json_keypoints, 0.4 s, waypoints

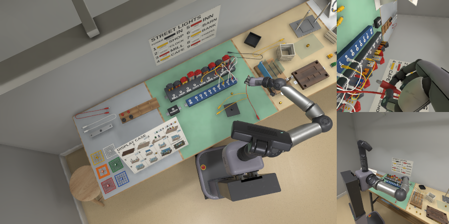R 498 -207 250, 70 10 -71, -2 99 12, 0, tips 14 29 91, 16 46 92, 6 38 53, -8 36 47. Base. Camera -15 272 1687, 28 3 -96, -20 -98 -9
{"arm": {"points": [414.2, -218.2, 335.0, 498.4, -216.7, 248.9, 498.0, -196.5, 251.3], "thumb": [13.6, 28.6, 90.7], "index": [16.0, 45.6, 91.6], "middle": [5.7, 37.5, 52.7], "ring": [-8.4, 36.1, 46.9]}, "base": [0.0, 0.0, 0.000]}

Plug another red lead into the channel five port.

{"arm": {"points": [453.5, -102.7, 256.1, 542.0, -122.9, 177.0, 547.5, -103.5, 180.8], "thumb": [17.7, 50.5, 76.5], "index": [20.0, 25.9, 76.3], "middle": [5.7, 37.5, 52.8], "ring": [-8.4, 36.0, 46.8]}}
